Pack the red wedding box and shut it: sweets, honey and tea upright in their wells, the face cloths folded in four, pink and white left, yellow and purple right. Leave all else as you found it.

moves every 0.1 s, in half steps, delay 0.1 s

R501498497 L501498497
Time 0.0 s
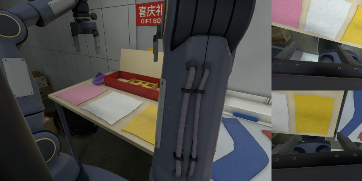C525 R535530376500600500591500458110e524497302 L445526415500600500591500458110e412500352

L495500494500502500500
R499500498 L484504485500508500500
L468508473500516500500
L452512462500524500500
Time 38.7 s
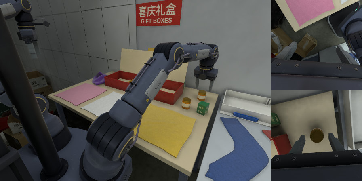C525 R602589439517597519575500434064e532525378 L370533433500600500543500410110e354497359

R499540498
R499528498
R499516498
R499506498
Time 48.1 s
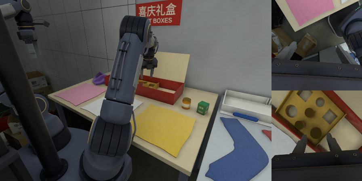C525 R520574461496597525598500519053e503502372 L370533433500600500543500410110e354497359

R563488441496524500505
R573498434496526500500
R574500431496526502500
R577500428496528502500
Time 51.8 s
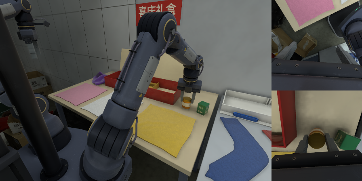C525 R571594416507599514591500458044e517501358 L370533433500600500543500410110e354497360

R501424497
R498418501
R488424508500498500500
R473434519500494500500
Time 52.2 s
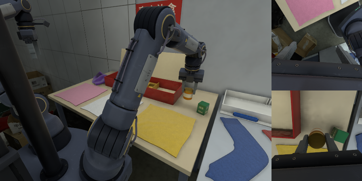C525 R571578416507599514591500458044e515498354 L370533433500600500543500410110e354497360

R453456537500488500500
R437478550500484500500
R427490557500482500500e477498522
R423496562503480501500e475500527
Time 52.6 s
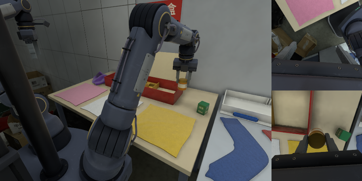C525 R560570425506599514594499467044e511497356 L370533433500600500543500410110e354497360

R420498565503480501500e478502530
R421498562500480500500
R423496562500480500500
R423498562500480500500
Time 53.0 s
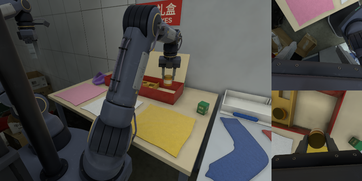C525 R543570439503599515598500482044e506498362 L370533433500600500543500410110e354497360

R423498562500480500500
R423498562500480500500
R422498564503480501500
R421498562503480501500
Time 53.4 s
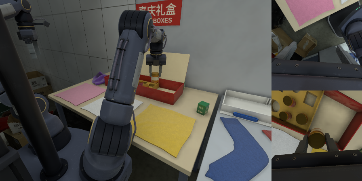C525 R526570453501599515600500496044e501501371 L370533433500600500543500410110e354497359

R423498562500480500500
R419496563500478500500
R424498561500480500500
R424498561503480501500
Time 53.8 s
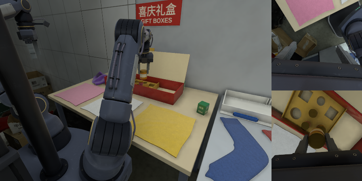C525 R510570465499599515599500510044e497506380 L370533433500600500543500410110e354497359

R427500557503482501500
R434506552500482500500
R452518539500488500500
R470532525502492499500
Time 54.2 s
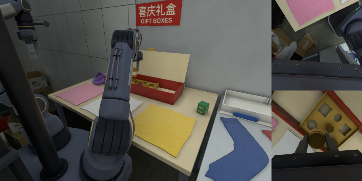C525 R493571479496599515597500526044e489518393 L370533433500600500543500410110e354497359

R487540510503496501500
R496548500
R501550497
R501544497
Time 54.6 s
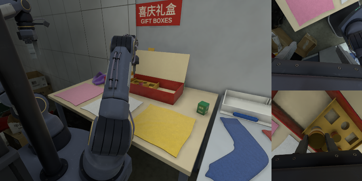C525 R490581482496599515596500528044e489519394 L370533433500600500543500410110e354497359

R501532497
R503522497
hold
hold
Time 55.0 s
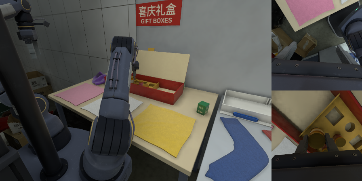C525 R490588482496599515596500528044e489520395 L370533433500600500543500410110e354497359

hold
R499498498
R498500496
R498504495e489500500
R498506496e490502502
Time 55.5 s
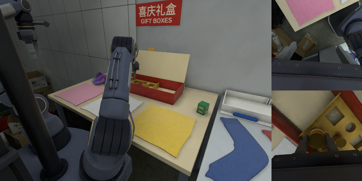C525 R490588481496599515596500528044e488519395 L370533433500600500543500410110e354497359

R499508498
R501508497
R501506497
R501504497
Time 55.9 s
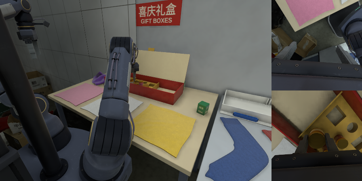C525 R490590481496599515596500528044e488520395 L370533433500600500543500410110e354497359

R501504497
R501504497
R501506497
R501508497
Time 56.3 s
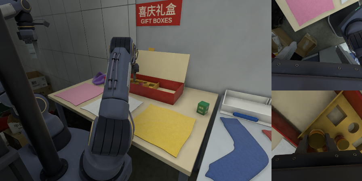C525 R490592481496599515596500528044e488520395 L370533433500600500543500410110e354497359

R499508498
R499508498
R501508497
R501508497
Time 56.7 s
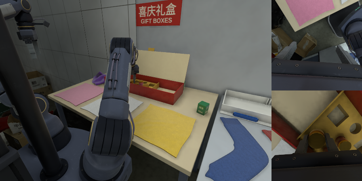C525 R489594481496599515596500528044e488521396 L370533433500600500543500410110e354497359

R501508497
R501508497
R501506497
hold
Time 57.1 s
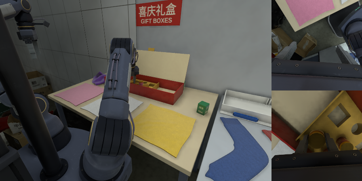C525 R490596481496599515596500528044e488521396 L370533433500600500543500410110e354497359

hold
R501502497500500500510
R501502497500500500509
hold
hold
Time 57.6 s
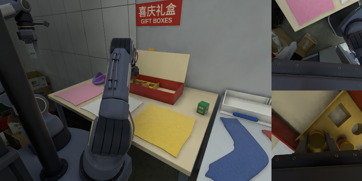C525 R489597481496599515596500528053e488521396 L370533433500600500543500410110e354497359

hold
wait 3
R501488497
R501476497
R502458499
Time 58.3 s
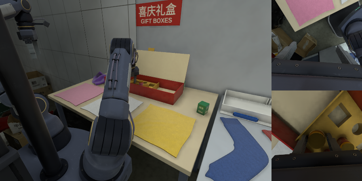C525 R490596481496599515596500528053e488520396 L370533433500600500543500410110e354497359

R501444497
R501428497
R506424493500502500500
R519432483500506500500
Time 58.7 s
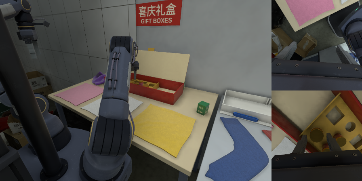C525 R490583481496599515596500528053e488518394 L370533433500600500543500410110e354497359

R536448468502512499500
R555468453504520498500
R570488442505524498500
R580498435506526499500
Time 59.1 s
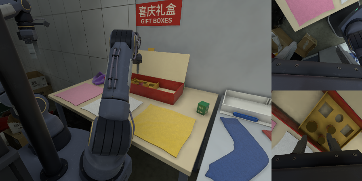C525 R499573474499598518599498517053e492509384 L370533433500600500543500410110e354497360

R582500434506528499503
R580500435505528498500
R581500432504528498500
R580500435504526498500
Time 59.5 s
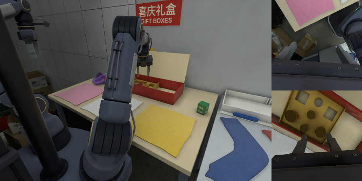C525 R517574460504597522600497496056e498501371 L370533433500600500543500410110e354497360

R582502434505528498500
R579502433505528498500e512480455
R579500433505526498500e511484457
R579500433506526499500
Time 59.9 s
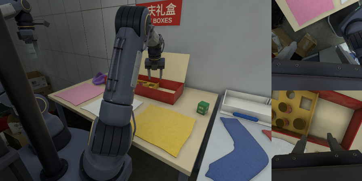C525 R535574446510596524597497475056e502496360 L370533433500600500543500410110e354497360

R579500433506528499500
R580500435504528498500
R581502432504528498503
R579502433505528498500
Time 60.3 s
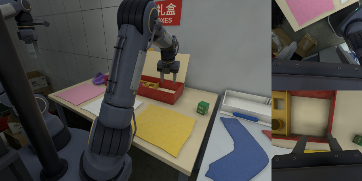C525 R552575432516595526590497456056e506494352 L370533433500600500543500410110e354497360

R581500432505528498500
R579500433505526498500
R581500432505528498500
R576500435505526498500
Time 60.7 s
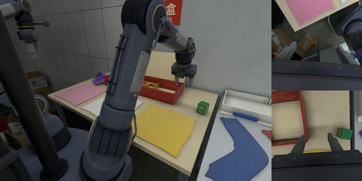C525 R568575420521594526580498440059e509494347 L370533433500600500543500410110e354497360

R575504437505526498500
R566516446504522498500
R550528460502516499500
R530542475502508499500
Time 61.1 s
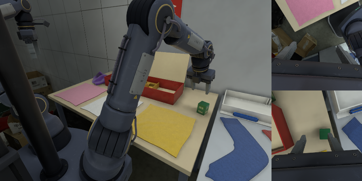C525 R584577407527593525567500426059e512495345 L370533433500600500543500410110e354497360

R518550487
R508550494
R503548497
R499542498
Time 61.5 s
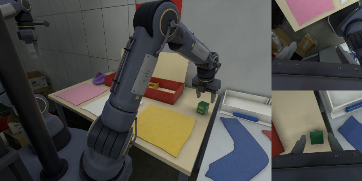C525 R589589404528593524565500424059e517498349 L370533433500600500543500410110e354497360

R499538498
R499526498e504506518
R499516498e502504514
R497508499
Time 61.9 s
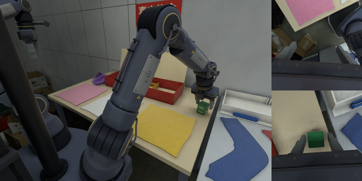C525 R589596404528593524565500424059e518499353 L370533433500600500543500410110e354497360

R499502498
hold
hold
R499498498500500500471
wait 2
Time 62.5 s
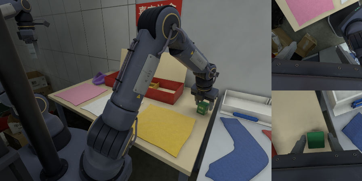C525 R589597404528593524565500424059e518499353 L370533433500600500543500410110e354497360

hold
hold
hold
hold
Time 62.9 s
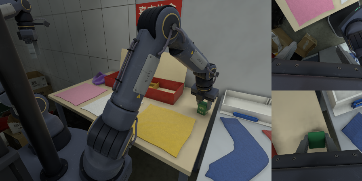C525 R589597404528593524565500424041e518499353 L370533433500600500543500410110e354497360

hold
R499488498
R499472498
R499450498
R498434501
R492422506
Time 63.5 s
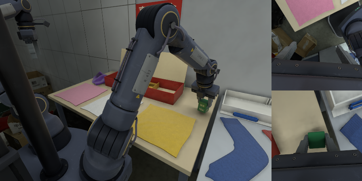C525 R589591404528593524565500424041e516498351 L370533433500600500543500410110e354497360

R483418512
R470426525
R456440540500498500500
R443462559500496500500
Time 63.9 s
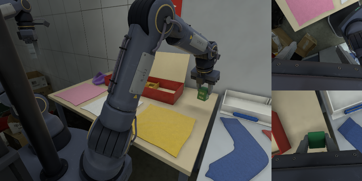C525 R586575407528593525565500424041e512495346 L370533433500600500543500410110e354497360

R437484568500494500500
R433496574500494500500
R430498578500492500500
R430498578500492500500
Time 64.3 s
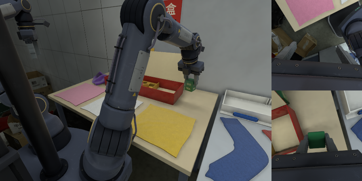C525 R570570423527593525568500427041e506494351 L370533433500600500543500410110e354497360

R430498578503494501500
R430498578503494501500
R431498575500492500500e470512549
R429498576500492500500
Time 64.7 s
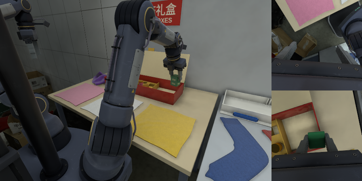C525 R555570441526593527572501430041e500496361 L370533433500600500543500410110e354497360

R430498578500492500500
R430498578500492500500
R432498577502494499500
R431498575503494501500
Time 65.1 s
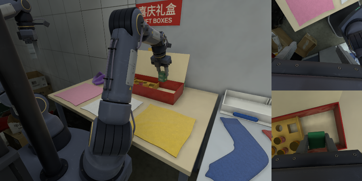C525 R540570458524593528575500434041e494500372 L370533433500600500543500410110e354497360

R431498575501492502500
R430500578500492500500
R430500578502494499500
R430498578502492499500
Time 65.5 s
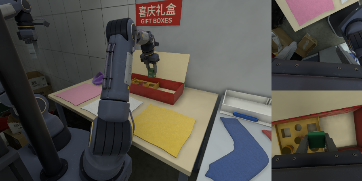C525 R524570475523593529579500438041e488508384 L370533433500600500543500410110e354497359

R433498574500492500500
R432500577501492502500
R438502572503494501500
R450512555502496499500
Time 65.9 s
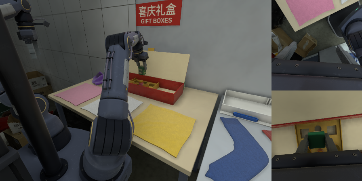C525 R509570491521593530582500443041e484523398 L370533433500600500543500410110e354497359

R464526541502496499500
R481540522
R494548507
R499548498
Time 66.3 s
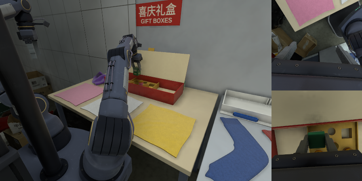C525 R502577499521593531583500444041e483531403 L370533433500600500543500410110e354497359

R501546497
R501534497
R501522497
R501508497
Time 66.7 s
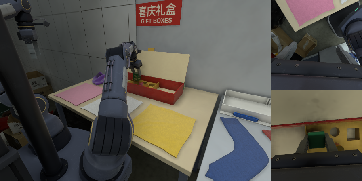C525 R502587499521593532583500444041e482531403 L370533433500600500543500410110e354497359

hold
R501498497
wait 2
R502500495
R501500493
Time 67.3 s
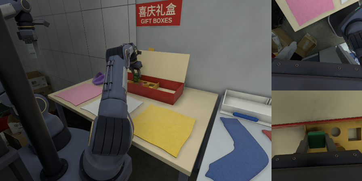C525 R502588499521593532583500444041e482530402 L370533433500600500543500410110e354497359

R499502494
R500506496
R501506497
R501506497
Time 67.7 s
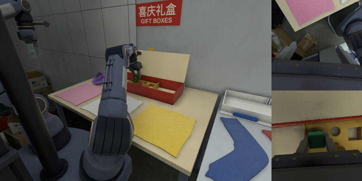C525 R502589499521593532583500444041e481530402 L370533433500600500543500410110e354497359

R501504497
R499506498
R501498497
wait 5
R499498498
hold
R499498498
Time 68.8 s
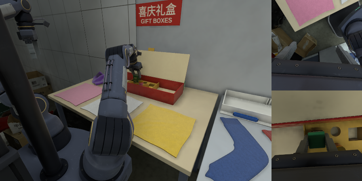C525 R502589499521593532583500444041e481530402 L370533433500600500543500410110e354497359

R499500498
R499502498
R499504498
R499508498
R501498497
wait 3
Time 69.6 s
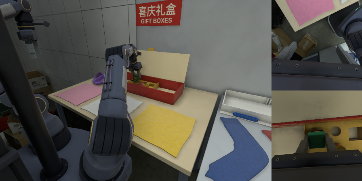C525 R502589499521593532583500444041e481530402 L370533433500600500543500410110e354497359

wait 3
R502498499
hold
R500500500
R499502498500500500500
R501502497
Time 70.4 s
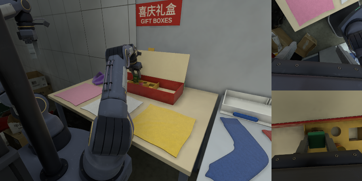C525 R502589499521593532583500444041e481530402 L370533433500600500543500410110e354497359

R501504497
R501506497
R501508497
R501508497
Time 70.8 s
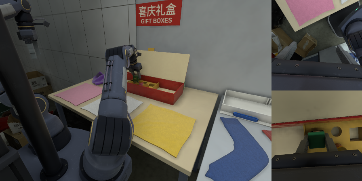C525 R502591499521593532583500444041e481531403 L370533433500600500543500410110e354497359

R501510497
R501510497
R501510497
R501510497
